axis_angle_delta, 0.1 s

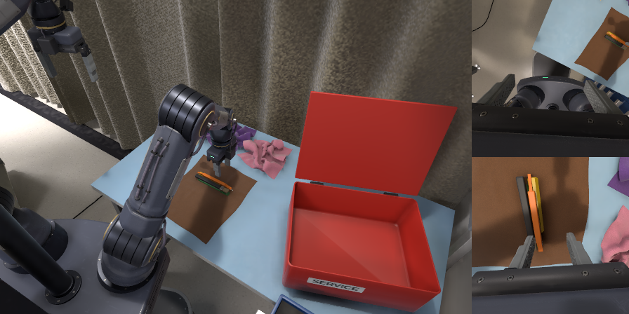R 447 -331 76, 0 0 -100, 93 -37 0, 50. L 374 49 450, 0 0 -100, 0 -100 0, 110. Base. Camera -248 -506 868, 69 13 -72, 18 -98 0

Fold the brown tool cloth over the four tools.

right position: 1.6 -3.4 0.9; rotation: -0.44 0.67 -0.61 0.1
left position: 0.0 0.0 0.0
base: 0.0 0.0 0.0
